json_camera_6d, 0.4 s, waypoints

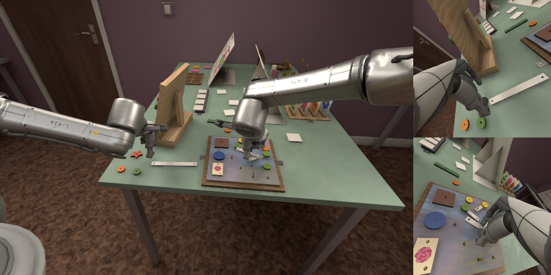R 148 57 681, 0 80 61, 52 -52 68, 1, tips 18 39 122, 19 64 124, 7 48 70, -11 45 62. L -189 43 698, 0 80 60, 7 60 -79, 21, tips 15 -25 123, 17 -77 124, 7 -47 80, -11 -43 71. Base. Head 23 37. Camera 526, 0 -79 -61
{"right": {"position": [0.148, 0.057, 0.681], "rotation": [-0.852, -0.316, 0.419, 0.524, -0.518, 0.676], "gripper": 0.001, "thumb": [0.018, 0.039, 0.122], "index": [0.019, 0.064, 0.124], "middle": [0.007, 0.048, 0.070], "ring": [-0.011, 0.045, 0.062]}, "left": {"position": [-0.189, 0.043, 0.698], "rotation": [0.998, -0.039, 0.053, 0.066, 0.604, -0.795], "gripper": 0.021, "thumb": [0.015, -0.025, 0.123], "index": [0.017, -0.077, 0.124], "middle": [0.007, -0.047, 0.080], "ring": [-0.011, -0.043, 0.071]}, "base": [0.000, 0.000, 0.000], "head": [0.397, 0.649]}

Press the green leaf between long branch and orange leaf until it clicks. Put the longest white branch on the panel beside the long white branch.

{"right": {"position": [0.127, 0.064, 0.693], "rotation": [-0.847, -0.319, 0.425, 0.532, -0.514, 0.673], "gripper": 0.000, "thumb": [0.018, 0.043, 0.120], "index": [0.020, 0.060, 0.122], "middle": [0.007, 0.048, 0.070], "ring": [-0.010, 0.045, 0.062]}, "left": {"position": [-0.270, 0.038, 0.736], "rotation": [1.000, -0.002, 0.002, 0.002, 0.609, -0.793], "gripper": 0.021, "thumb": [0.016, -0.025, 0.123], "index": [0.017, -0.077, 0.124], "middle": [0.007, -0.047, 0.080], "ring": [-0.011, -0.043, 0.072]}, "base": [0.000, 0.000, 0.000], "head": [0.396, 0.650]}
